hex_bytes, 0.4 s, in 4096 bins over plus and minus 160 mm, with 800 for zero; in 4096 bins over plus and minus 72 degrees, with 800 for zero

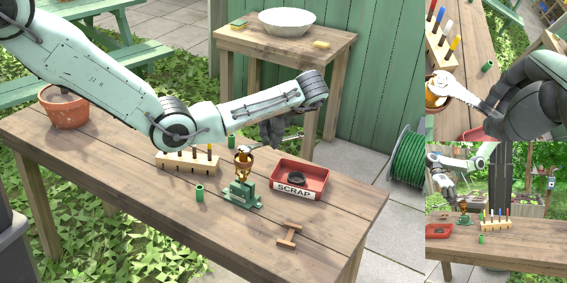R 162 724 1067, 0 100 3, -35 -3 94, 14, tips 20 43 148, 31 76 150, 9 76 151, -14 51 67. Camera 911, -1 56 83, 100 1 0

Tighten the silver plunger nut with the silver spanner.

8197637FC7F77EE901FFF7FE7E980C8008008007FC801807800800800
